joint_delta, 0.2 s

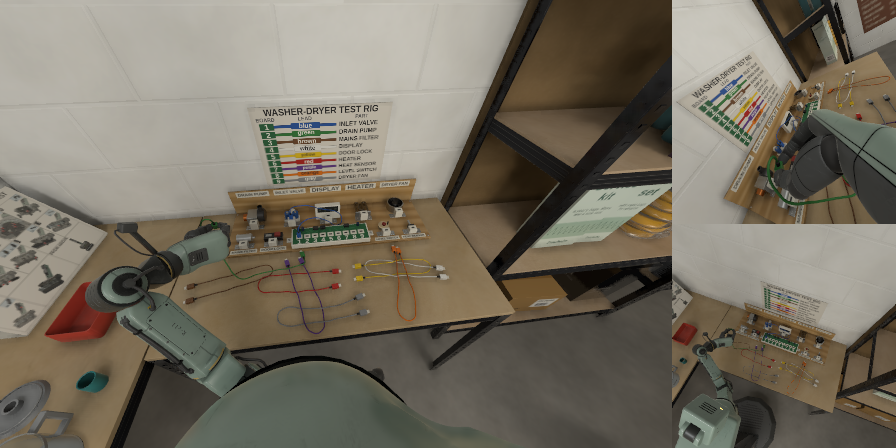R joints -42 25 118 -67 -103 121, 626 180 1084, 92 5 -39, -2 -99 -17, 1, tips 17 43 147, 21 71 150, 8 54 76, -14 51 68. Torso joints 565. Base. Head -17 46. Camera 107 -23 1547, 67 -20 -72, -29 -96 0

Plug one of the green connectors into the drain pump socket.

R483479482526509506499t504522492i504478491m500500500r500500500 B500500500
